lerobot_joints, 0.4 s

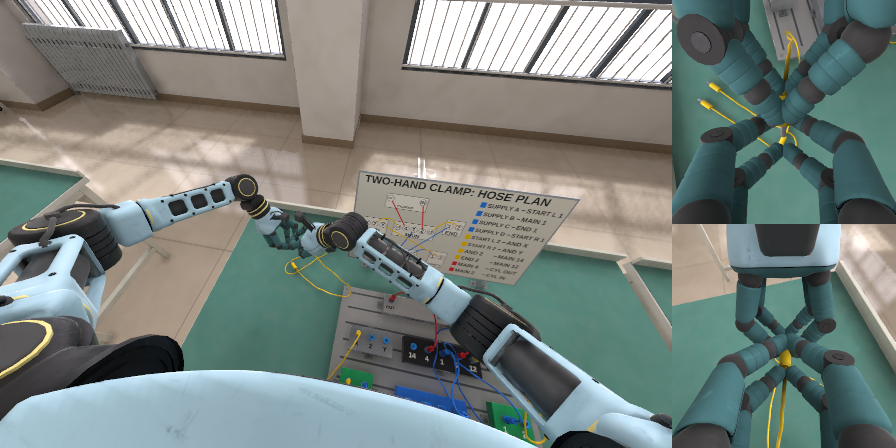R joints 38 3 -65 81 46 -52 75, 447 188 215, 19 68 -71, 96 -27 0, 0, tips 18 -2 130, 19 6 133, -19 8 132, -19 -6 132. L joints 57 55 -80 83 105 -66 2, 458 224 182, -13 -49 -86, -97 26 0, 7, tips 18 12 130, 19 -12 130, -19 -7 130, -19 5 130. Torso joints 902. Base. Camera 126 16 780, 58 11 -81, 18 -98 0
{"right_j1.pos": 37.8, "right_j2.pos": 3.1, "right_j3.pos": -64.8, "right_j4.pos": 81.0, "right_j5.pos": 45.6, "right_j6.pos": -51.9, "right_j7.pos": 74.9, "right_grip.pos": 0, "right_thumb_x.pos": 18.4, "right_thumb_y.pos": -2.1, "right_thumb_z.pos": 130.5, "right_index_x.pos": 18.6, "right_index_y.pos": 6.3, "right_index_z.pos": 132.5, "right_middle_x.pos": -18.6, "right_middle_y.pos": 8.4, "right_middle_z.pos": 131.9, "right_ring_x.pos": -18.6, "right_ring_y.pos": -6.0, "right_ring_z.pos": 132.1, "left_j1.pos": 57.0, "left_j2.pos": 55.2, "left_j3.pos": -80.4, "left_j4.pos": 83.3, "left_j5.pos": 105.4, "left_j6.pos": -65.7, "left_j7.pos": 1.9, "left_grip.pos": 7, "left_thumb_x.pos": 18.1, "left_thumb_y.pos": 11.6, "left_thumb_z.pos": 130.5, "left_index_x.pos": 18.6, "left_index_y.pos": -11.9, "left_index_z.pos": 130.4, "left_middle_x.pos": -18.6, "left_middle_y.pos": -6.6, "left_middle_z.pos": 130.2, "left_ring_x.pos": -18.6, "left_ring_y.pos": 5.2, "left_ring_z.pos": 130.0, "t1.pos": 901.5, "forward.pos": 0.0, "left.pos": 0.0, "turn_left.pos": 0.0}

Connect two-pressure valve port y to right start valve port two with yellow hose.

{"right_j1.pos": 37.7, "right_j2.pos": 3.0, "right_j3.pos": -64.8, "right_j4.pos": 80.8, "right_j5.pos": 45.6, "right_j6.pos": -51.8, "right_j7.pos": 74.8, "right_grip.pos": 0, "right_thumb_x.pos": 18.5, "right_thumb_y.pos": 30.2, "right_thumb_z.pos": 103.8, "right_index_x.pos": 18.6, "right_index_y.pos": -40.7, "right_index_z.pos": 85.6, "right_middle_x.pos": -18.6, "right_middle_y.pos": -38.4, "right_middle_z.pos": 87.2, "right_ring_x.pos": -18.6, "right_ring_y.pos": 40.3, "right_ring_z.pos": 85.3, "left_j1.pos": 57.0, "left_j2.pos": 55.2, "left_j3.pos": -80.4, "left_j4.pos": 83.3, "left_j5.pos": 105.4, "left_j6.pos": -65.7, "left_j7.pos": 1.9, "left_grip.pos": 23, "left_thumb_x.pos": 18.1, "left_thumb_y.pos": 21.0, "left_thumb_z.pos": 130.4, "left_index_x.pos": 18.6, "left_index_y.pos": -20.4, "left_index_z.pos": 130.5, "left_middle_x.pos": -18.6, "left_middle_y.pos": -18.3, "left_middle_z.pos": 130.4, "left_ring_x.pos": -18.6, "left_ring_y.pos": 17.9, "left_ring_z.pos": 130.6, "t1.pos": 901.5, "forward.pos": 0.0, "left.pos": 0.1, "turn_left.pos": 0.0}
